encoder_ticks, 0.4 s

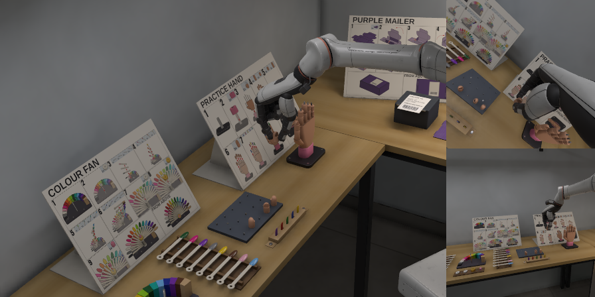R joints -23 6 93 -3 54 -32, 603 288 204, 0 0 -100, 81 59 0, 3, tips 21 49 176, 23 82 178, 10 64 89, -14 61 80, -31 60 72. Torso joints 309. Base. Camera -857 1221 1200, 76 -40 -51, -49 -87 -6
1785,2114,3101,2011,2658,1683,3,21,49,176,23,82,178,10,64,89,-14,61,80,-31,60,72,309,0,0,2048

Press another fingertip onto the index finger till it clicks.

1902,2161,3005,2054,2747,1530,0,23,63,172,25,68,173,9,64,89,-14,62,79,-30,59,73,309,0,0,2048
